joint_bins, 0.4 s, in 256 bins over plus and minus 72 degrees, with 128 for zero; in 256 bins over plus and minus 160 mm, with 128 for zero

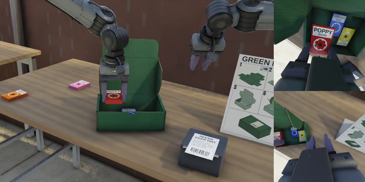R joints 32 30 -91 123 -17 -79 84, 274 22 246, 45 24 -86, 47 -88 0, 32. L joints -12 60 -48 118 -43 -52 132, 156 282 116, 0 0 -100, 46 -89 0, 57. Torso joints 670. Base. Camera -655 -110 525, 86 33 -39, 37 -93 5

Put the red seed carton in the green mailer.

128 128 128 128 128 128 128 86 130 116 121 103 150 135 104 149 128 128 128 128
